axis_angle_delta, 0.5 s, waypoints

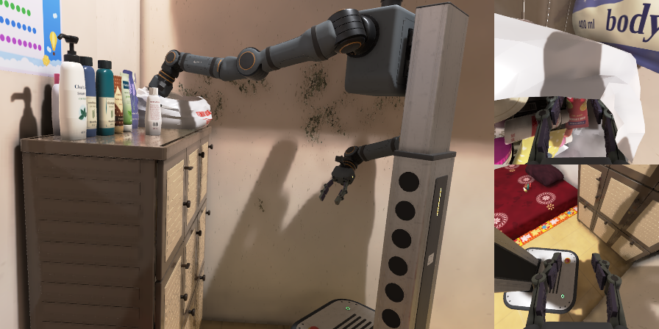R 220 -20 715, -5 74 -67, 100 7 0, 55. L 732 492 999, 35 37 -86, 38 78 50, 48. Camera -512 1143 1049, 71 -69 -16, -69 -72 6

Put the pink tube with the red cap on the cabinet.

right position: 0.0 0.0 0.0; rotation: 0.29 -0.95 -0.11 0.3; gripper: 5.4
left position: 0.0 0.0 0.0; rotation: 0.55 -0.82 -0.18 0.2; gripper: 0.8
